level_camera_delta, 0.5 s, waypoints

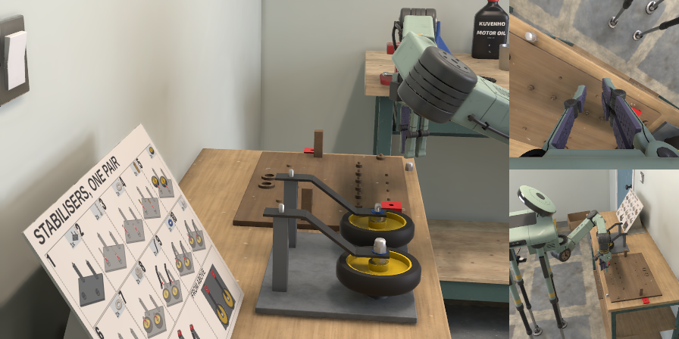R 320 451 1590, 0 100 -1, 37 -1 -93, 26. Base. Camera 551, 0 30 95, 100 0 0

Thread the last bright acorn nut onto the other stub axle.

R541545648501520500500 B500500500
